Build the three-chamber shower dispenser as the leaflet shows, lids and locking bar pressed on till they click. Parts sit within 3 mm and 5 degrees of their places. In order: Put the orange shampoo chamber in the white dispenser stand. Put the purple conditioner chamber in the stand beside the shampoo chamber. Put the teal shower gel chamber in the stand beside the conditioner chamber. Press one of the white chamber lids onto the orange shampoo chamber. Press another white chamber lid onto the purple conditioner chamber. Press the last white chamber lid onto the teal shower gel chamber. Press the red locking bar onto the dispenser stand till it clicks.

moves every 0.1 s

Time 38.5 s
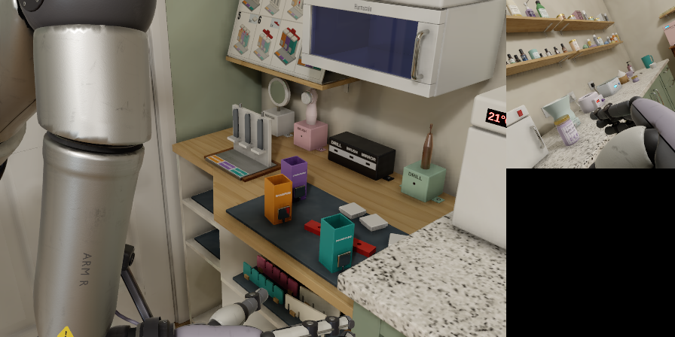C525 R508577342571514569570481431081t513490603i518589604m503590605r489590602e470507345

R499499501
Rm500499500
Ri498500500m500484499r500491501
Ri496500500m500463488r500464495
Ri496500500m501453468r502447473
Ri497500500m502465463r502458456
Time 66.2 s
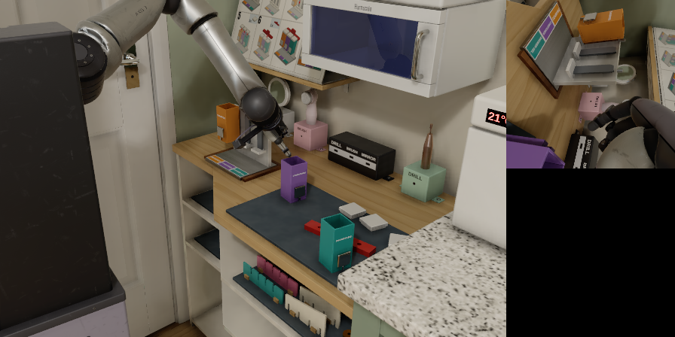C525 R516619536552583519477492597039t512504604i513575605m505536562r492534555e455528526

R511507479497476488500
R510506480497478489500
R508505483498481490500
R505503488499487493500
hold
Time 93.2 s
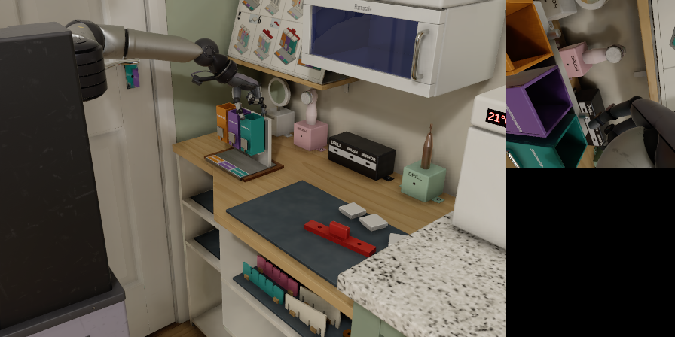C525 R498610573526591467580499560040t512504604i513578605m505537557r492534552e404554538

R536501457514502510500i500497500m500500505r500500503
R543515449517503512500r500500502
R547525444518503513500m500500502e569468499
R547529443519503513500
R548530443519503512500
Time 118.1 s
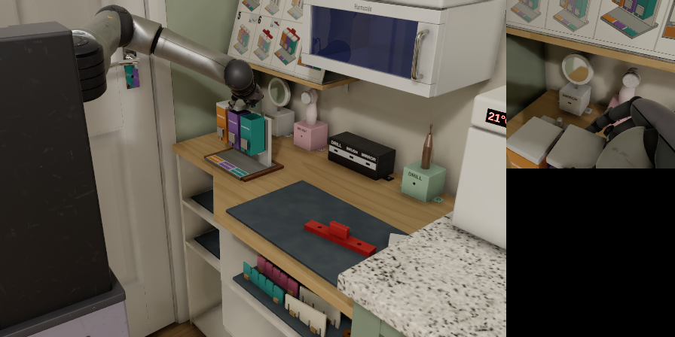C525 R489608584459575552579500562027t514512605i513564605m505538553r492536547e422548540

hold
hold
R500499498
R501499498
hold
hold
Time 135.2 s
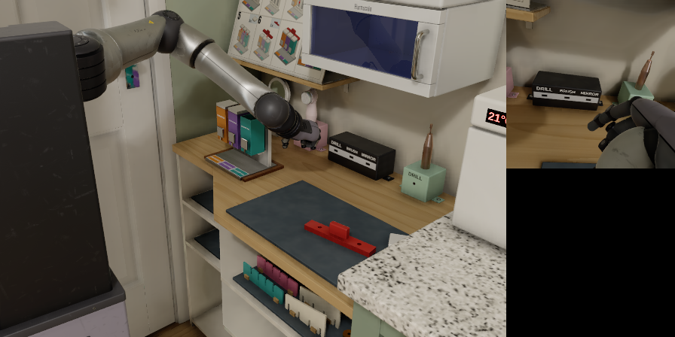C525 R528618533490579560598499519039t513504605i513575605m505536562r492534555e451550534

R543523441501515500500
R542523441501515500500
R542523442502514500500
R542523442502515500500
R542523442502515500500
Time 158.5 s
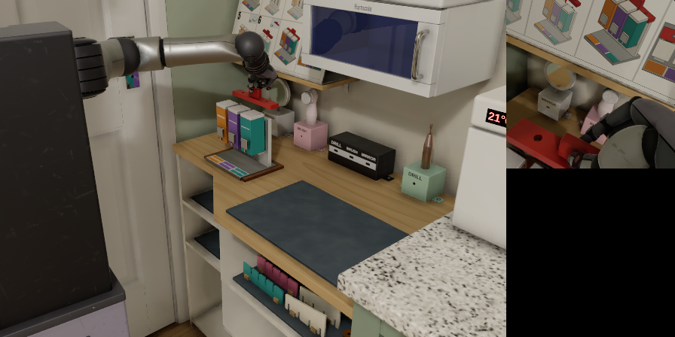C525 R499599587467585542580501560003t513529605i513550605m505538553r492536547e423565539

R492508516
hold
R497501503501500499500
hold
R499499499
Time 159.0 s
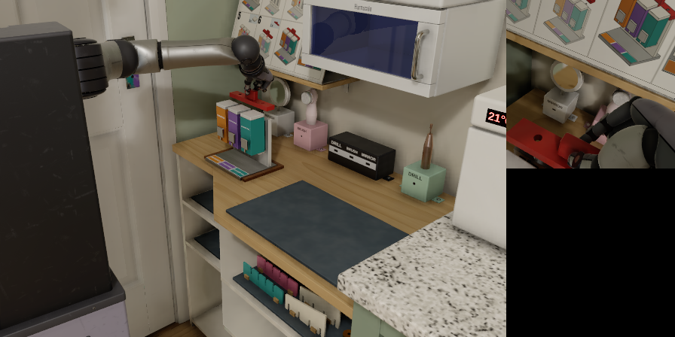C525 R497601591468585542580501560003t513529605i513550605m505538553r492536547e422566539

hold
hold
R499500498501501499500
R499501496501502497500
R498503496501502497500
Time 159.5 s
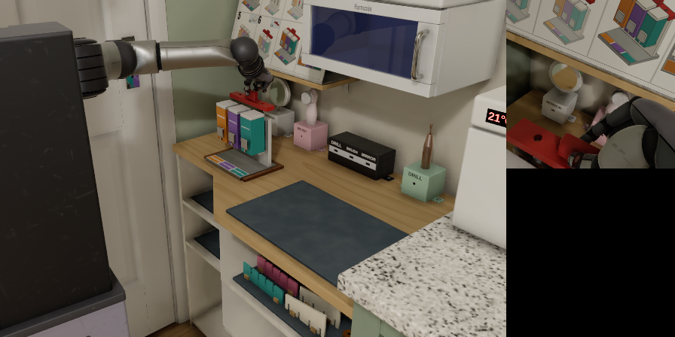C525 R497601591470585543580499560003t513529605i513550605m505538553r492536547e421566539

R498505496501502497500
R498506498
R499507499
R500506499
R499506499
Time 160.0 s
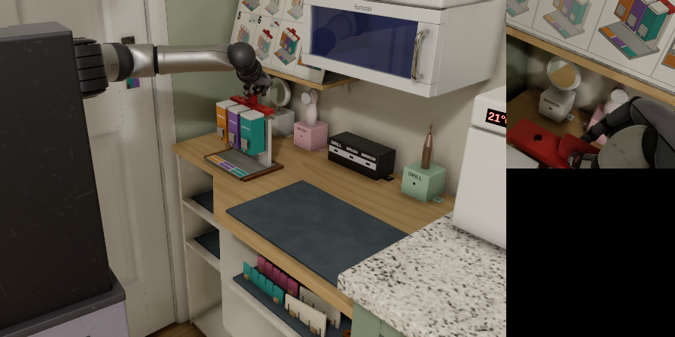C525 R497604591472585544581497558003t513529605i513550605m505538553r492536547e419567539

R499506499
R499507499
R499507499
R500506499
R500504499
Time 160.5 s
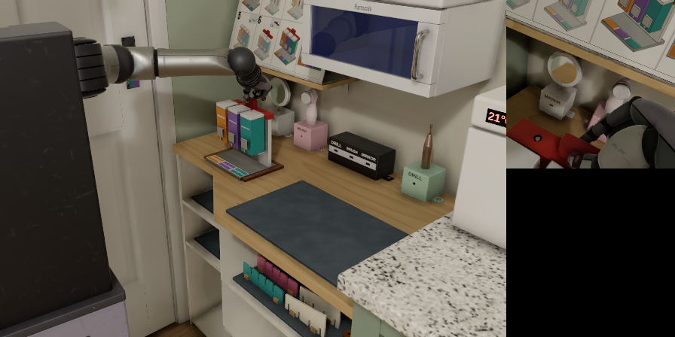C525 R497607591472585544581497558003t513529604i513550605m505538553r492536547e419568539

hold
hold
R500499499
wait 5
Rt502514495i502486494
Rt503524490i504476489m500500501
Rt505532483i507469482
R499502499t505533483i507469482
R499504499i507469481m500500499
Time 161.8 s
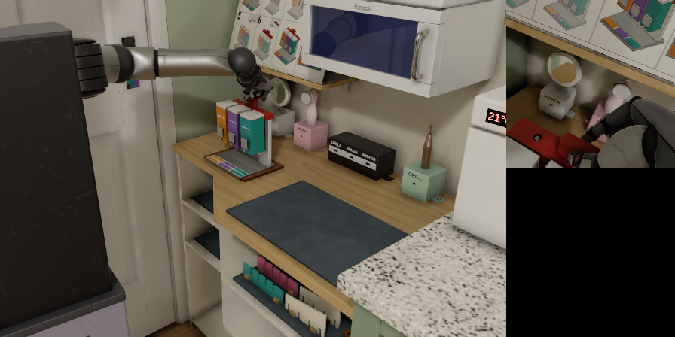C525 R497607591472585544581497558002t513530604i513549605m505538554r492536547e419568539

R499506499
R499508500
R499511500
R499513500
R499515500
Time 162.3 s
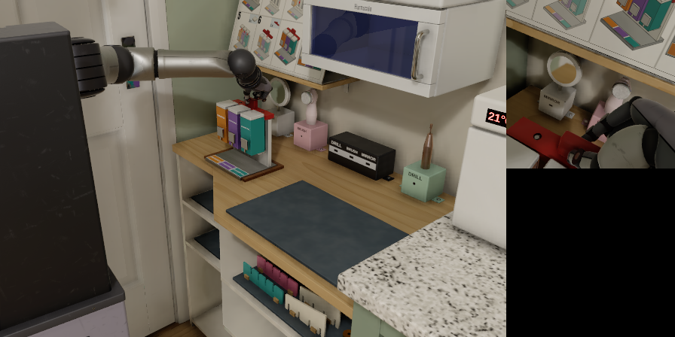C525 R497608590472585545581496558001t515530604i513550605m505538553r492536547e420569539

R499517500t503532482
R499518501
R499519501
R499521502
R499522502
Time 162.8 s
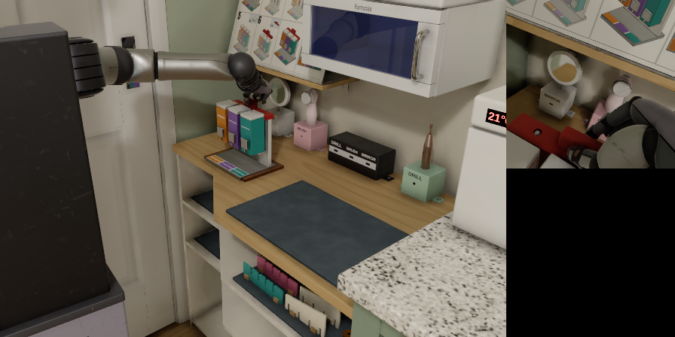C525 R497610590472585546581495558000t518531603i513551605m505538553r492536547e420570538

R499521502
R500502503499500500500
R500501503498500501500
hold
hold
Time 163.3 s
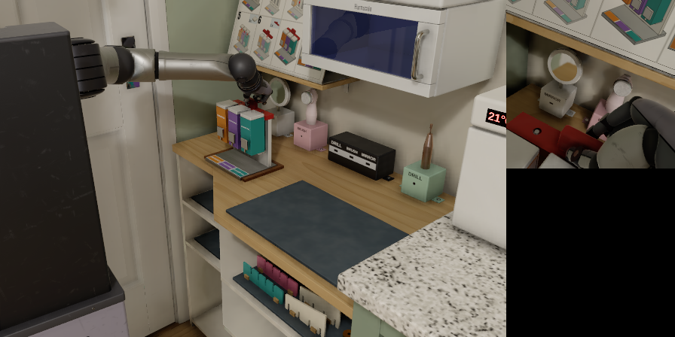C525 R497610590472585545581496559001t517531604i513550605m505538553r492536547e420569539

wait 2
R499503501t500529485i506471484
Rt499522491i504478490r500500499
R499502501t498517494i503482493
R498500501499500500500t498513495i502486495
R498498501t498511497i502489497
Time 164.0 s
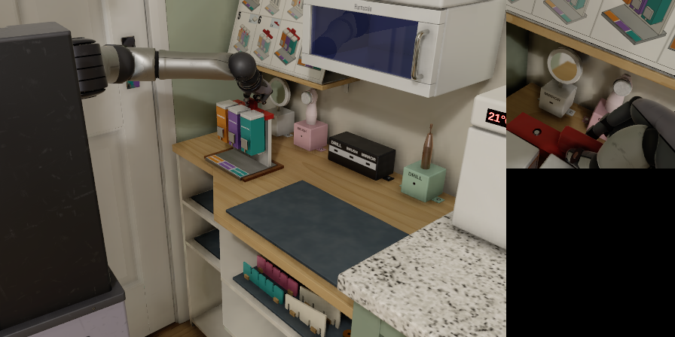C525 R497609590472585545581496559002t517530604i513551605m505538553r492536546e420568539

R498497501t498509497i501491497
R499496501t498508498i501492498
R499495501t499507498i501493498r500500501
Rm500500501
R499496500t501507498i501494498m500500502r500500502
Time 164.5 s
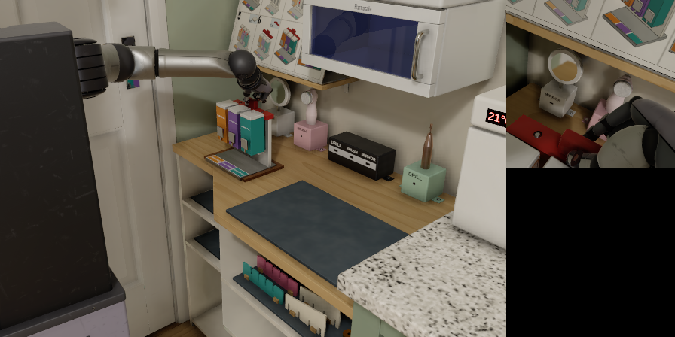C525 R497609591472585544581497559003t514528605i513551606m505538553r492536547e419568539

Rt501506498m500499502
Ri501495499m500499502r500499502
hold
Rm500500502
Rt501504499i500497499m500500501
Rt500501500i500499500m500500499
R499497499t500499500i500501500m500500499
R499497499t500498500i500502500
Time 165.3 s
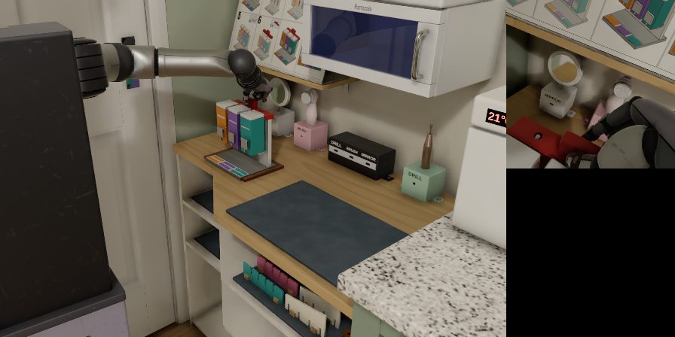C525 R497608591472585544581496559005t514527605i513552606m505537555r492535549e419567539

R499496499t500497500i500503500
R499496499t501496500i500504500
R500493499t500489500i500511500m500499502r500499502e502501500
R499485498t499482500i500518500m500500504r500499504
R498476495t499476499i500523499m500499505r500499504
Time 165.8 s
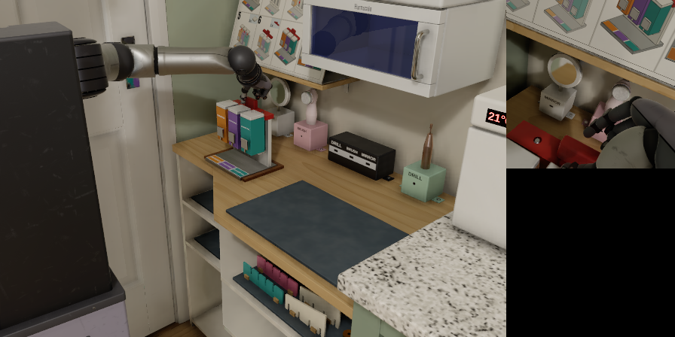C525 R497605591472585544581497559027t513512605i513568606m505536558r492534552e419567539

R494469484t499474499i500525498m500500505r500500503
R489466470t499481498r500500502
R483469457m500501502e481490500
R480474450t500497499r500500501e480493499
R481480453e482498498
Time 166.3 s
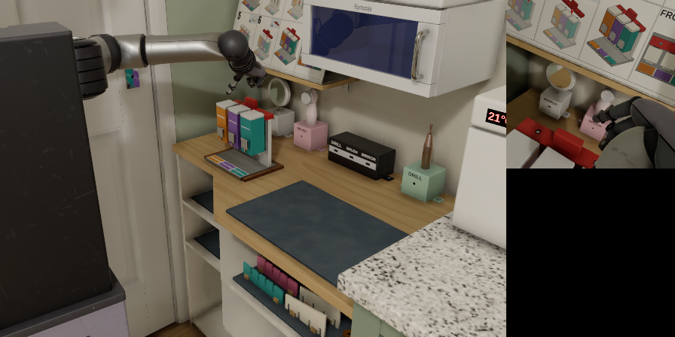C525 R492594578472585544581496558060t513490603i513589604m505537562r492534555e413563539

R485485461
R490491475
R494495486
hold
hold
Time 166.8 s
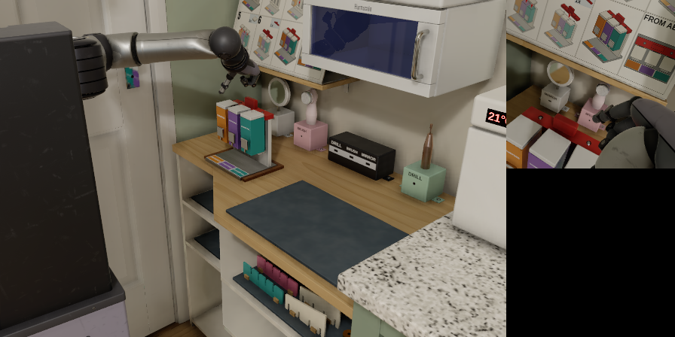C525 R489591570472585544581496559060t513490603i513589604m505537562r492534555e410562539

hold
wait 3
R501500498
hold
hold
hold
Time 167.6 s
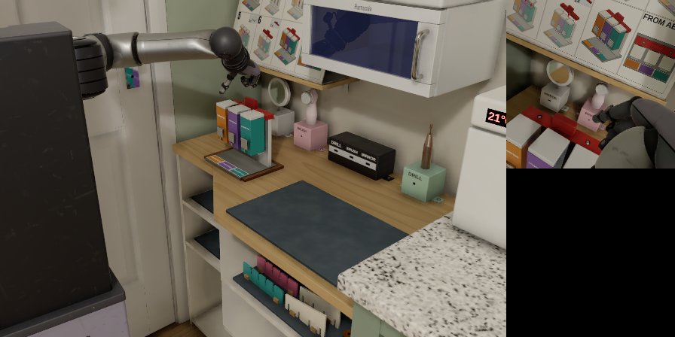C525 R489591570472585544581497559060t513490603i513589604m505537562r492534555e410562539

hold
hold
hold
hold
hold
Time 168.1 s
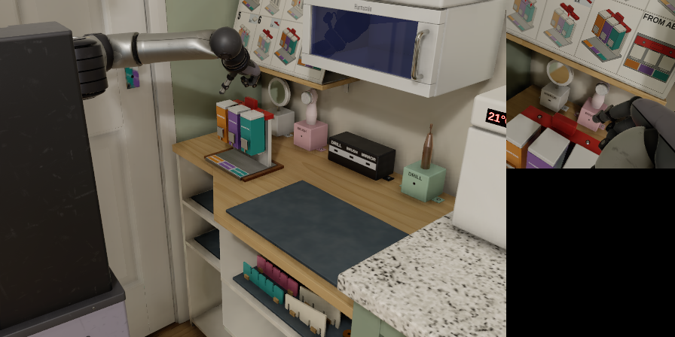C525 R489592570472585544581497559060t513490603i513589604m505537562r492534555e410562539

hold
hold
hold
hold
hold
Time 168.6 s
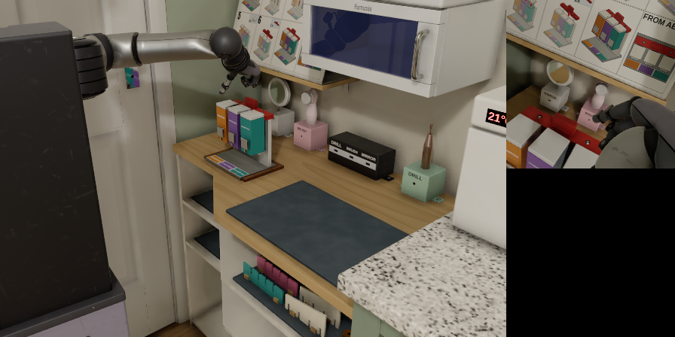C525 R489592570472585544581497559060t513490603i513589604m505537562r492534555e410562539

done
